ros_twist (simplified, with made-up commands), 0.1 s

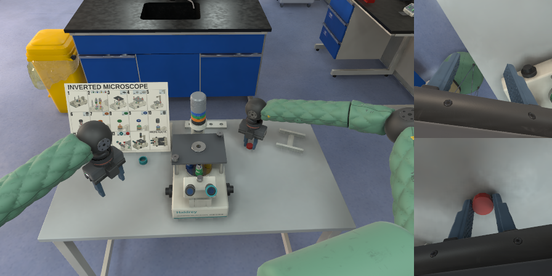R 858 -52 15, 0 0 -100, -50 -86 0, 29. L 528 462 204, 0 1 -100, 76 -65 0, 67. Camera -24 206 950, 71 -5 -71, -6 -100 2

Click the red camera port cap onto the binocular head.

right_twist: {linear: {x: -0.004, y: 0.001, z: 0.053}, angular: {x: 0.00, y: 0.00, z: 0.00}}
right_gripper: {position: 0.017}
left_twist: {linear: {x: 0.000, y: 0.000, z: 0.000}, angular: {x: 0.00, y: 0.00, z: 0.00}}
left_gripper: {position: 0.067}
